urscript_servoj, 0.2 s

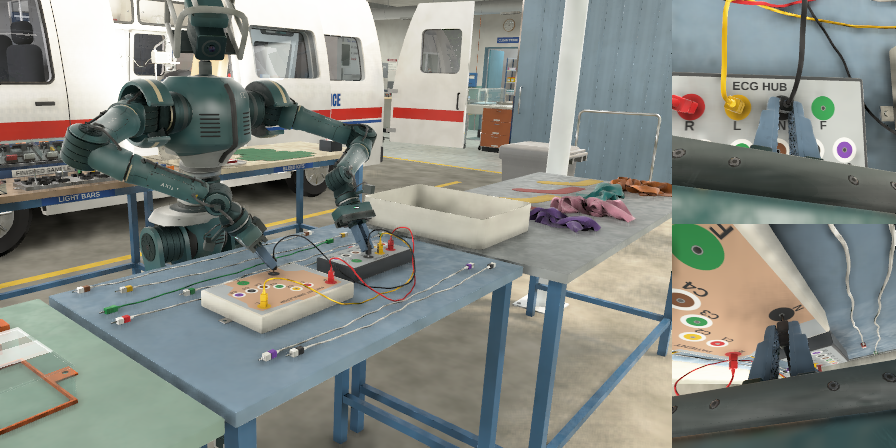R joints 76 55 -104 106 90 -33 -25, 453 -137 72, 21 56 -80, -94 34 0, 12. L joints 68 43 -95 106 32 -59 69, 526 150 68, 59 -10 -80, -20 -98 -2, 12. Torso joints 492. Base. Camera 1469 -1053 523, -64 73 -25, 75 66 2
servoj([1.3306, 0.9551, -1.8237, 1.8535, 1.5657, -0.5730, -0.4331]) # right
rq_move(228) # right
servoj([1.1876, 0.7582, -1.6611, 1.8578, 0.5625, -1.0293, 1.2090]) # left
rq_move(228) # left
set_torso([0.492])
set_base([0.000, 0.000, 0.0000])

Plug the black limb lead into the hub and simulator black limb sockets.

servoj([1.3270, 0.9503, -1.8254, 1.8476, 1.5691, -0.5760, -0.4365]) # right
rq_move(255) # right
servoj([1.1869, 0.7571, -1.6610, 1.8556, 0.5594, -1.0290, 1.2096]) # left
rq_move(255) # left
